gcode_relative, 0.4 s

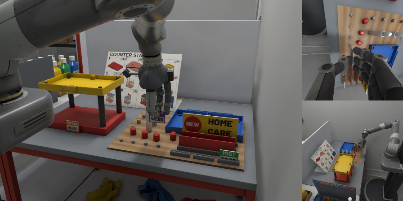R 440 -274 161, 22 -1 -97, 97 -1 22, 0, tips 0 -11 175, 30 9 178, 0 10 178, -30 10 177. Base. Camera -369 -525 491, 90 30 -33, 31 -95 -1

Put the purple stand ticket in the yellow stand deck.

G91 G1 X19.1 Y78.0 Z47.2 A0.1 B0.2 C-0.1 S0.0
